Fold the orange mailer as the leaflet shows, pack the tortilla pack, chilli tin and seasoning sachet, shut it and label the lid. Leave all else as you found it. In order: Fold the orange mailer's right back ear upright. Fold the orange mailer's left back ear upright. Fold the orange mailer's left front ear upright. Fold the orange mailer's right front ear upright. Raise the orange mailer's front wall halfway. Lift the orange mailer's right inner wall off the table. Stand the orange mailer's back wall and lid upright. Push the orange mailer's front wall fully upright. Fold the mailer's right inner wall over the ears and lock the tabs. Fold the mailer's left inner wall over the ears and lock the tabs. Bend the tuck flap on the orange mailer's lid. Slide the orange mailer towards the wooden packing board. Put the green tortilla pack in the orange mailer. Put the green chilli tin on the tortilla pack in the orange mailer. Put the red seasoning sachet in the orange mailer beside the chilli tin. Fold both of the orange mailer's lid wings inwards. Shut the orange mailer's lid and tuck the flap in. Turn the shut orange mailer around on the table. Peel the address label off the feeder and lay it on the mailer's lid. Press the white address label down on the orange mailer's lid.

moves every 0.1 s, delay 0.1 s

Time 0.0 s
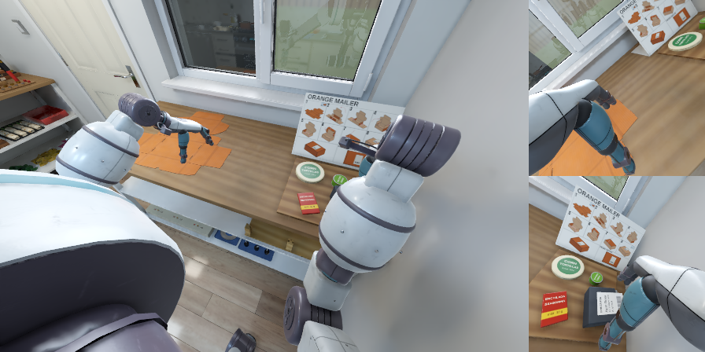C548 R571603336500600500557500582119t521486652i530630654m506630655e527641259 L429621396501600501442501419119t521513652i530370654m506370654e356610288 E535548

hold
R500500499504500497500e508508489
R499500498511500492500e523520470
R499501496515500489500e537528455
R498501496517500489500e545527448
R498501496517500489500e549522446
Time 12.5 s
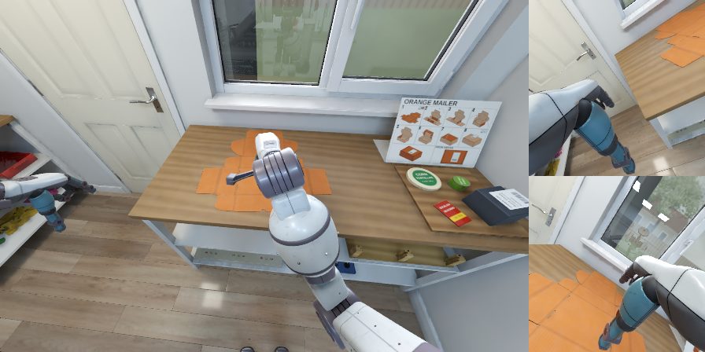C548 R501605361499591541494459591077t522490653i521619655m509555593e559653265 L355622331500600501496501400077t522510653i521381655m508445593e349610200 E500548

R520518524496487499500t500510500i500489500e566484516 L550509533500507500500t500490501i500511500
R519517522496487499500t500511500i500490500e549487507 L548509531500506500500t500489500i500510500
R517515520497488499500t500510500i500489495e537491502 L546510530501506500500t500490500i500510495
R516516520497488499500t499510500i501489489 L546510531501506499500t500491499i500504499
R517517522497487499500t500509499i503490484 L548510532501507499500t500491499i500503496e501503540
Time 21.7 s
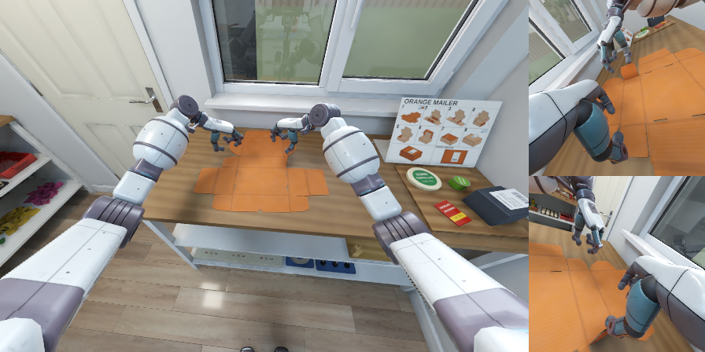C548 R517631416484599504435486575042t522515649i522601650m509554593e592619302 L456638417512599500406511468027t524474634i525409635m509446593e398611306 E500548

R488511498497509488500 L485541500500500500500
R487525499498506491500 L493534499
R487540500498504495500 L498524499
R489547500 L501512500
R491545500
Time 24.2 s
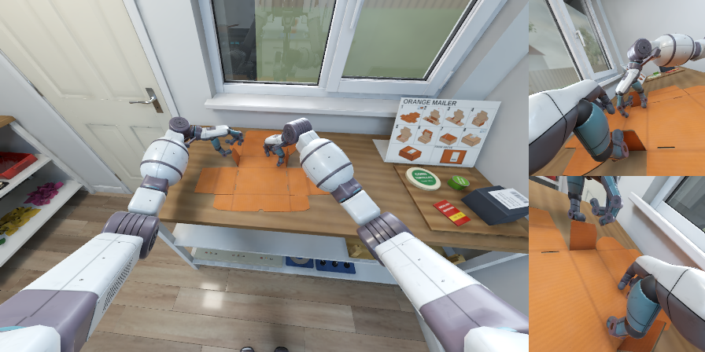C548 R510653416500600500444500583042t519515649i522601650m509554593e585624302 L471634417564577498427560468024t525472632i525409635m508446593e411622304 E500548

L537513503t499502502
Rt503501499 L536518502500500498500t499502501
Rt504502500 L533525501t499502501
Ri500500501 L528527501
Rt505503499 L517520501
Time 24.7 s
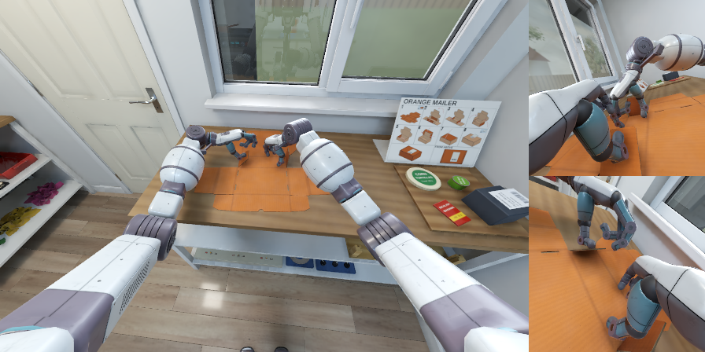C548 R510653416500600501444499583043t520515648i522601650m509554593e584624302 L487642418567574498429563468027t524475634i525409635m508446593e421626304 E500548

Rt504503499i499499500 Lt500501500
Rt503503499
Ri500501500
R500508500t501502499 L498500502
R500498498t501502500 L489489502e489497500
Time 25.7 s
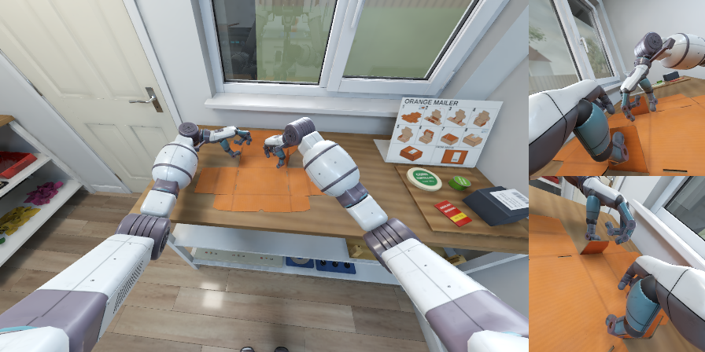C548 R509648401500600501444499583041t522516649i521601650m509554593e591628294 L474634417566575499428562468028t524475633i525409635m508446593e412623303 E500548

R500501444 L475493485500500513500
R499502443 L479503479500500517500
R499501443 L481509475500500519500
R500501443 L481508475500500519500
R500501443 L482509475500501518500
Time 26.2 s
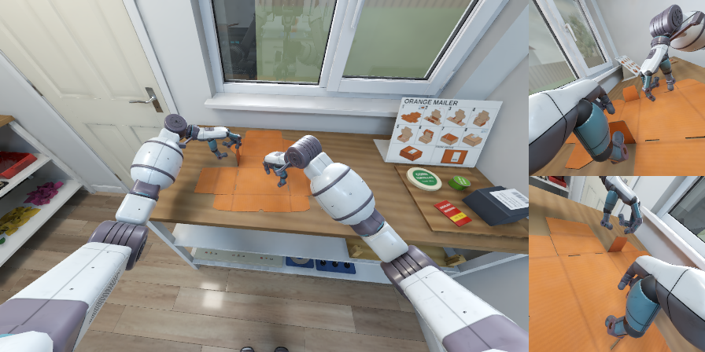C548 R509648373500600501444499583042t522515649i521601650m509554593e600635277 L461635407542591500414539468027t524474633i525409635m508446593e397623295 E500548

R500503445 L483510474500501517500
R499509456 L485510470499500516500
R499516470 L487511466499500514500
R499519485 L490510462500501510500
R500518495 L492512459500501507500
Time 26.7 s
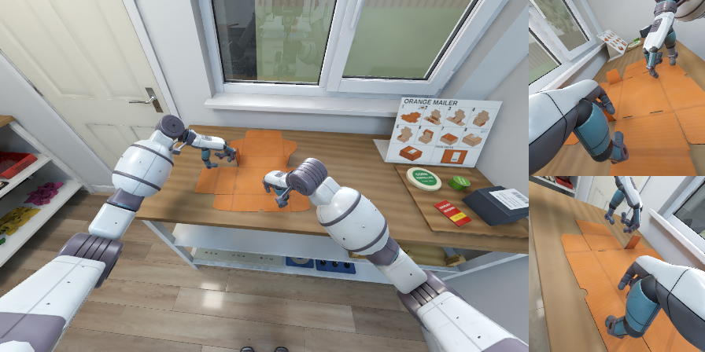C548 R509653354500600500444499583041t522516648i521601650m509554593e606640264 L452641389515599501406515468027t524474633i525409635m508446593e384623284 E500548

R501512499 L495511454499500504500
R501511500t498499501 L497512451499500502500
Rt500499501 L498512448
L499512450
Rt500498500 L500516460
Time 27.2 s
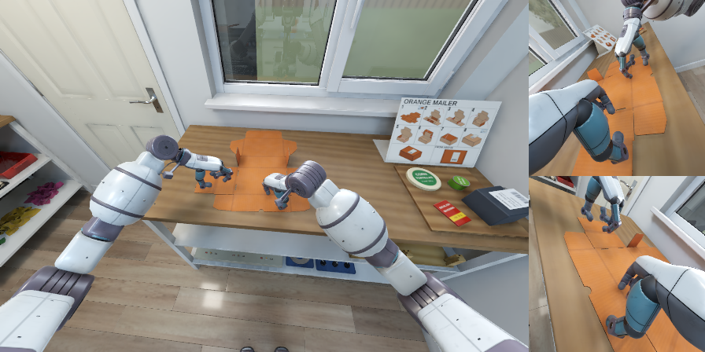C548 R509653354500600499444501583041t521516648i521602650m509554593e605640265 L451646366512599501406512468027t524474633i525409635m508446593e373627264 E500548

L501522473
Rt498497500 L502523488
R501511501500499500500t500497501 L502519497
Ri501499500 L505511501
Rt500497501 L509505501
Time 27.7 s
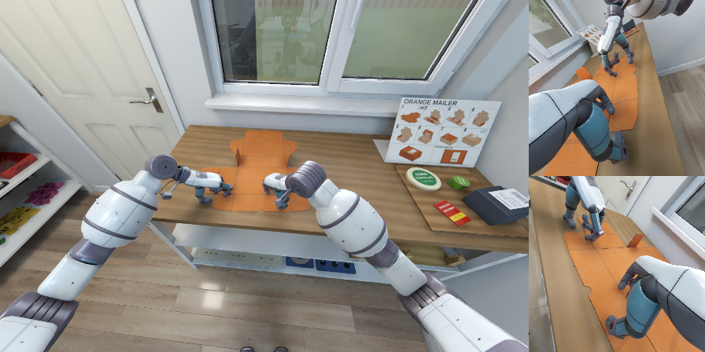C548 R509653354500600500443501582042t521515648i521601649m509554593e605640265 L452655358513599500406512468027t524474633i525409635m508446593e371630255 E500548

L512501501
L512500502
Rt500498500 L510498502
Rt501499500i501500501 L508496501
Rt501500500 L507492501
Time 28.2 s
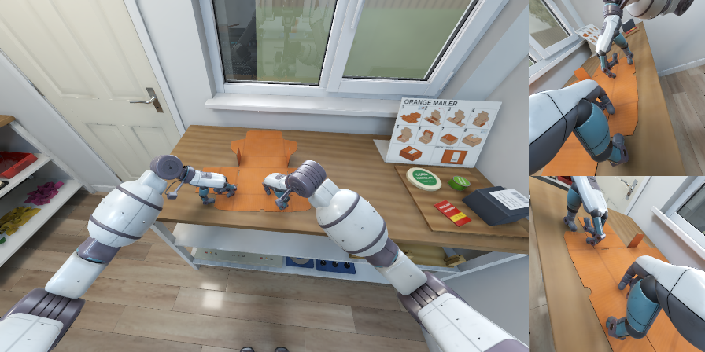C548 R509653355501600500444501583043t520514648i521600649m509554593e606640265 L455655358512599500406511468030t523478635i525409635m508446593e373630257 E500548

Rt502501500 L507488501500500497500t502496498
Rt502502500 L508482502500499491500t502495497
Rt503503500i501501501 L509478502499499485500t503494497
L512477501499499481500
Rt503504499 L515479501499500480500t502494497
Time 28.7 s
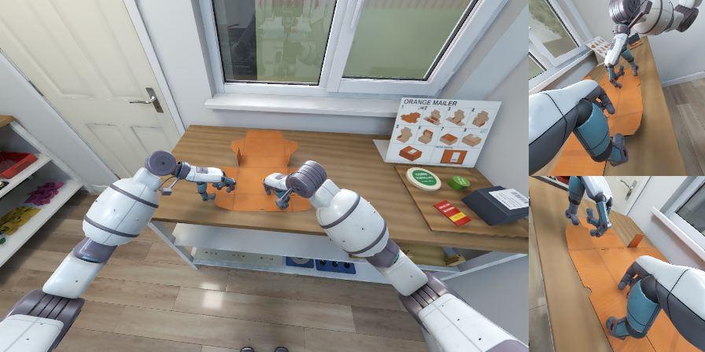C548 R509653355501600500444500583042t520515648i521601650m509554593e606640265 L458644359529596499409527468028t524476633i525409635m508446593e374632256 E500548

L517482501499499479500t502495498
R499511500t504504499i501500501 L519484502500499478500
L520487502500499478500
L522490502500500480500t500500502
L526497503500500485500t499501502
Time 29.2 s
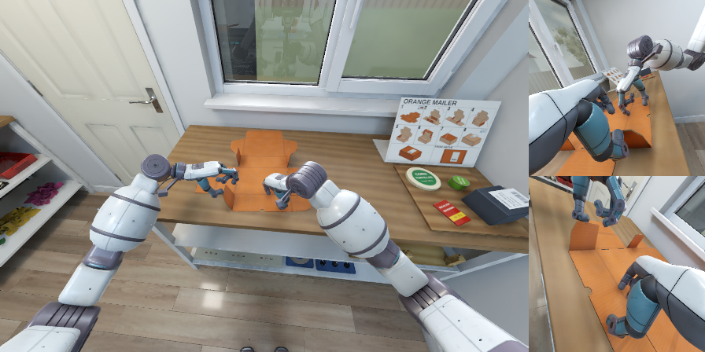C548 R509653354500600501443499582039t522518647i521601650m509554593e606640265 L469634358562578499426559468024t526472632i525409635m508446593e383640252 E500548

L532505504500500490500
L536513503t499502502
Rt501501499 L536518501t499502501
L533524500t499502501
L528527500t499502501
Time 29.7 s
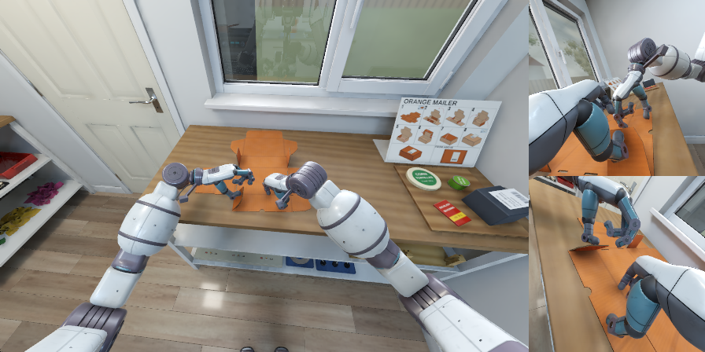C548 R509653354500600501443499582038t522519647i521600650m509554593e606640264 L485641358567574498429563468026t524474633i525409635m508446593e395647252 E500548

Rt499501500 L517520501
Ri501501501
hold
Rt499501500
Rt498501500 Lt500501499
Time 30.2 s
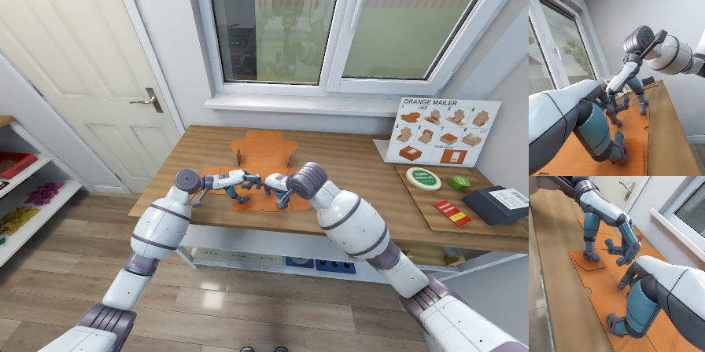C548 R509653354500600501444499583038t522519647i521601650m509554593e606640264 L489645358567575499429563468027t524475634i525409635m508446593e398648251 E500548

hold
R499502500 L493494501
R499488500t497500500 L481481502
R500470501t499497501i502501500 L468472502t499500500
R502454501t501496502i500500499 L460474501
R507456499500497500500t503500495i500497494 L463481499499498501500t499503504i499496504
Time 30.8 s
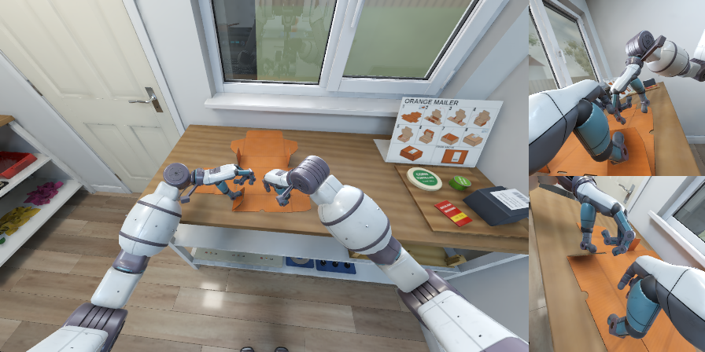C548 R509643354500600500443500582040t520517648i523602650m509554593e606637269 L479636358567575499429563468027t524475633i525409635m508446593e391645251 E500548

R513466500500493501500t503503491i501493489 L476482499498495505500t496507510i498493509
R519480502500488502500t502504492i501495492 L491484498497493509500t495509514i497492513
R524492504500484503500t501504492i501496492 L502489497496490513500t498505510
R527501504500482504500t501505494i501496495 L507495496495488515500t500503505i499497505
R527503504500481504500t500502499i500499500 L508496496496488516500t501502502
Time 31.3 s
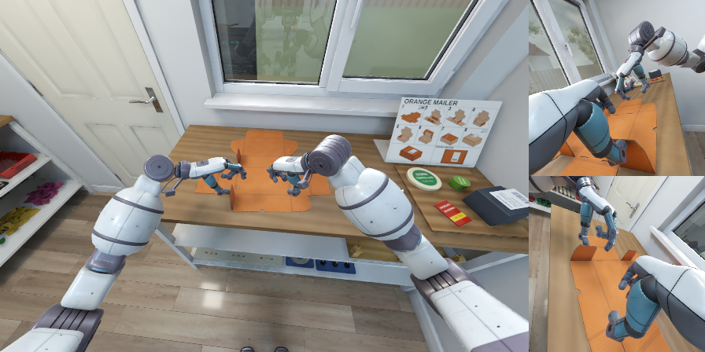C548 R519633355496600501427496568030t523523635i524593637m509554593e616630270 L473630357553585503425548454041t520484648i521399649m508446593e381638251 E500548

R526503503501480504500t501507500i501493499m500500497 L508496496496488516500t500499500
R526502504501480504500t501501498i501499498m499500500 L509496496496488515500t501499499e497493513
R527507504500482504500t500502500i500498499m500500499 L509497496496488515500t501500500e502495516
R528513504500485504500t500498498i500503499m500500502 L509497497496488516500e506496520
R528524502500490503500 L509496497496488516500
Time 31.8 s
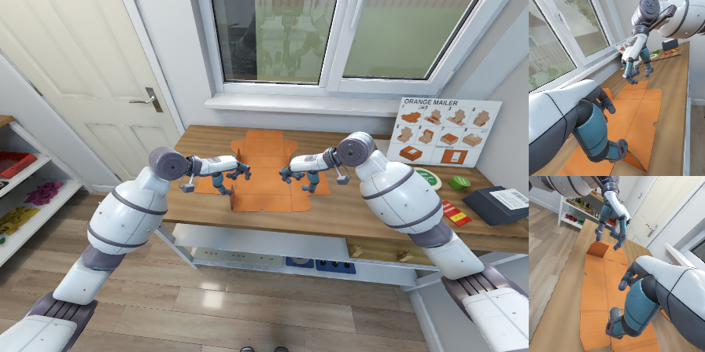C548 R532636357489599501409490541025t524526635i525590636m509554592e627623266 L476629356527596505427523436042t521485648i521398650m508446593e379634258 E500548

R528534501500494501500i500501499m500500501 L509496497496487516500
R525542499 L509500497496488515500
R518543499 L510505498496490513500
R510538499 L511518498497493510500
R503528500500500500500 L513534498498496507500
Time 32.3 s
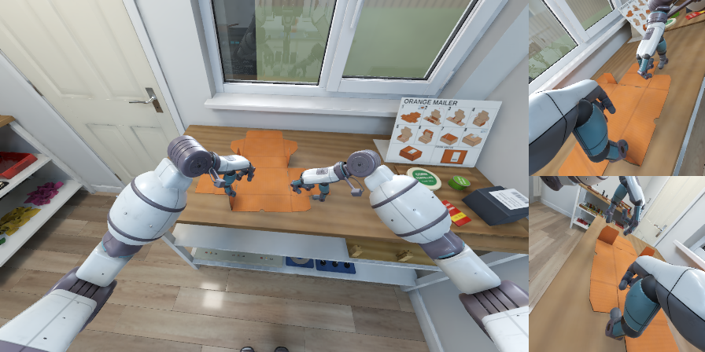C548 R542654357488599500408489536027t524525633i525591635m509554593e631625256 L480631354503600501438502422042t521485649i521398650m508446593e386634269 E500548

R500517500 L512545498499498503500
L509547499500499501500
L506540499
L503530500
R497504500t501499502 L501517500
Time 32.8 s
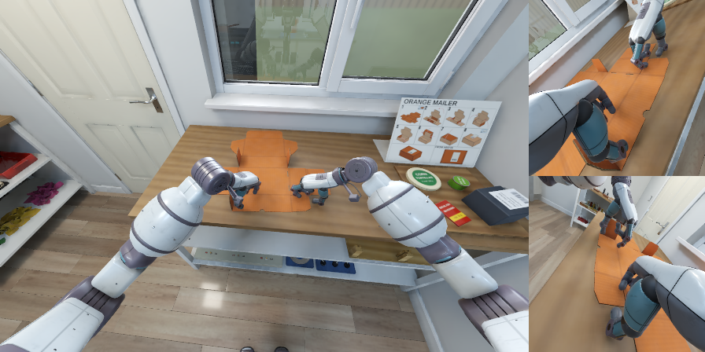C548 R543658357488599500407489536026t524526632i525591635m509554593e630625256 L484651354500600500439500420042t521485649i521398650m508446593e389639263 E500548

R493504500 L500508501
R488504500 L499506500t499500500
R486505501
R489503501 Lt499501500i500501500
R491502501
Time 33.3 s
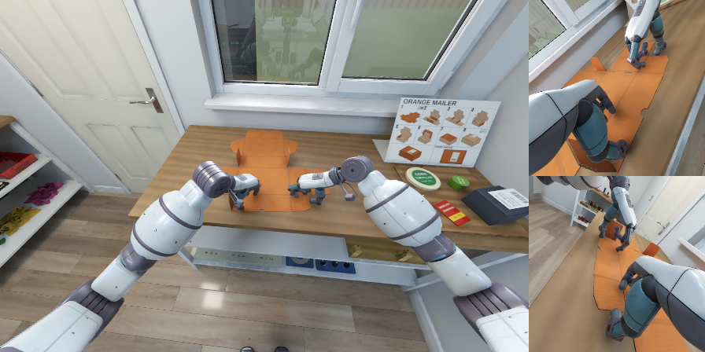C548 R539657357489599500407490536029t523523634i525591635m509554593e628626258 L484651354500600501440501420042t520485648i521399649m508446593e388640262 E500548

R492498501
R493494501500501503500t502502500 Lt502500500
R492487501500501507500
R492480500500500512500t503504498 Lt503499500i500499501
R491476500501500517500t503505497 Lt504499500
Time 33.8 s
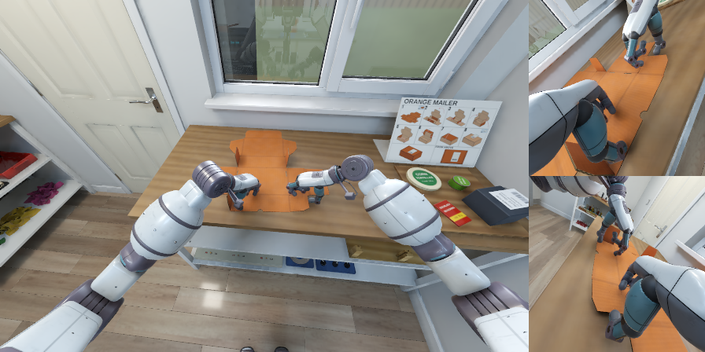C548 R537653357481598500408482536030t523522636i525591635m509554593e628627257 L484651354500600501440501420042t519486648i521400649m508446593e389639262 E500548

R489476500501501520500 Li500498501
R486477501500501521500t502505497 Lt504500500i500497501
R483480501500500522500
R480484501500500522500t501503499 Li500497501
R478487501500500521500 Lt503500500i500496501
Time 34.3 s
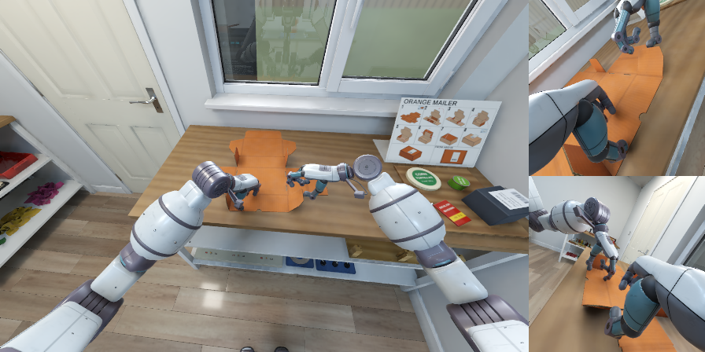C548 R530640357448586501420451536024t526528631i525591635m509554593e623633252 L484651354500600501439501420041t521485648i521400650m508446593e389640262 E500548

R475493502500500518500t499500502
R470501504500501513500
R465509504500501507500t499498502 Lt503499500
R463515503t499498501 Li501496501
R465520502t499498501 Li500495501
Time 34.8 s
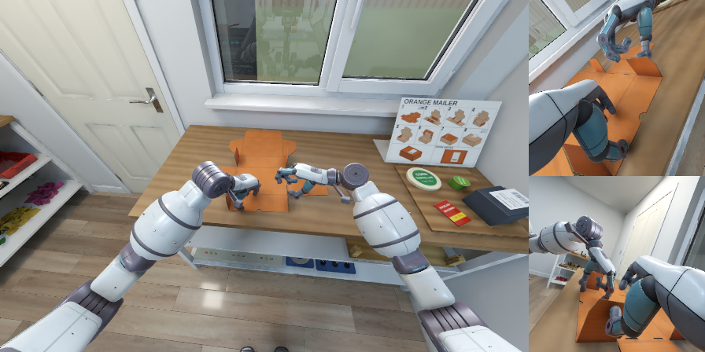C548 R514641358433575501431437536025t525527633i525591635m509554593e610642251 L484651354500600501439501420041t523484648i522400650m508446593e389639262 E500548

R468526501 Lt501499499
R477523501t499499501
R489514501
R498504501t499499500 Lt499501501
Lt498502501i500494500
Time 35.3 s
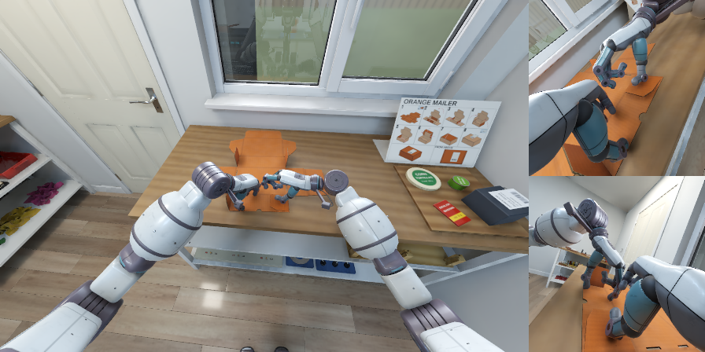C548 R505648359434575501430438536026t524526634i525591635m509554593e604646252 L484651354501600502440502420040t523483647i521400650m508446593e388640262 E500548

Lt498502501
R506497501 L501499502i501494500
R518483501 L501488503499502501500t498503501
R531474501 L505481508499505500500
R541474499t500499500 L510483514500510500500t500501500i500503500
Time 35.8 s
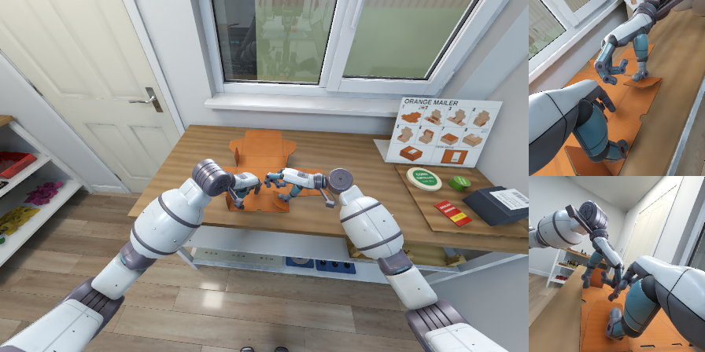C548 R511642358434575502431438536027t523525634i525591635m509554593e609643251 L485647355500600501437500422046t521486649i522394650m508446593e389638265 E500548

R536481494501499499500t501500500 L514493520499514500500i499505500
R523482488502498494500 L516500524499517500500t500499500
R506485481504496489500 L517502527500518500500t500499500
R494492475505495485500 L517503527500519500500
R487498471506494483500 L517502526500519499500
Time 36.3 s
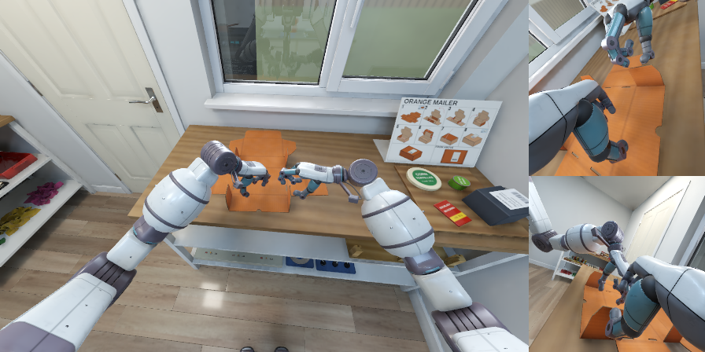C548 R520634351444583503421446530027t524525634i525591635m509554593e620636249 L493646367499600500417499444042t521485649i521398650m508446593e395633280 E500548

R486501471506494482500 L517501526500518499500
R486506476505495485500 L518502526500518499500
R486514482504496489500 L518502527500518500500
R486523490502498494500 L517503527500518500500
R486530497501499497500 L517502527500518500500
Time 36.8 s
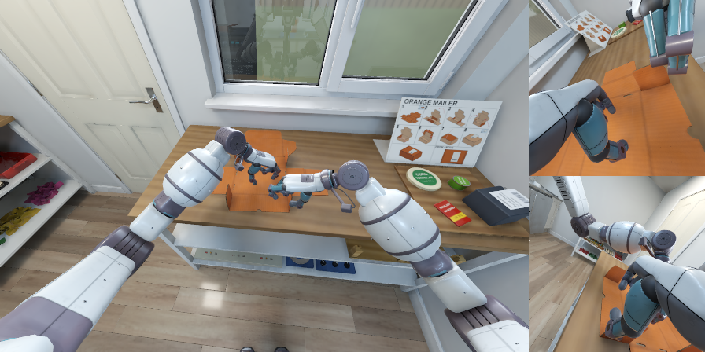C548 R513641341465593507409464520027t524525634i525591635m509554593e624633251 L503647382500600500403500476042t521485649i521399650m508446593e405625296 E500548

R489527500 L518502526500519499500
R494515500 L518501526500519499500
L515505522500516500500
L510511516500510500500
L505516507500505500500
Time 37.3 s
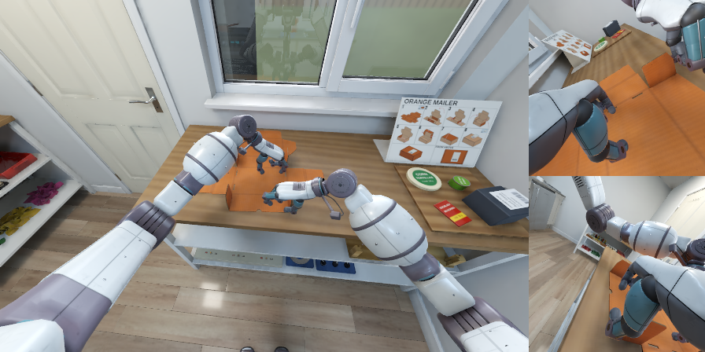C548 R511647341465594507409465520027t524525634i525591635m509554593e621635250 L510649392500600500400500502042t521485649i521399650m508446593e418618309 E500548

L501517502
R500499503 L500512500
R500499510e494503506 L499512499500500501500t499500500
R501495517 L500512500
R501486520
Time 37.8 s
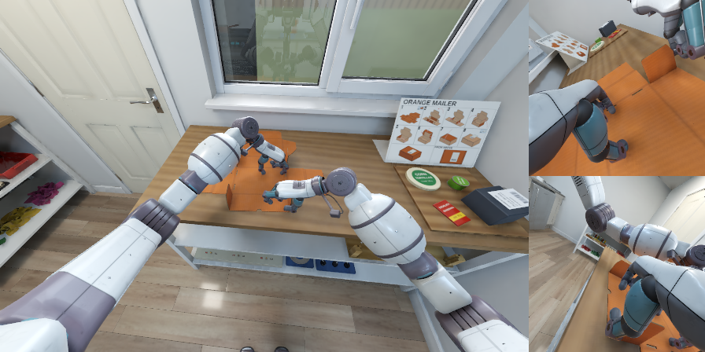C548 R511646344465593507409464519027t525525634i525591635m509554593e619636254 L511651393500600501400500504042t522485648i521399649m508446593e419618310 E500548

R501479522
R501478525
R501480529t496501499
R501483532
R501488534t495501499
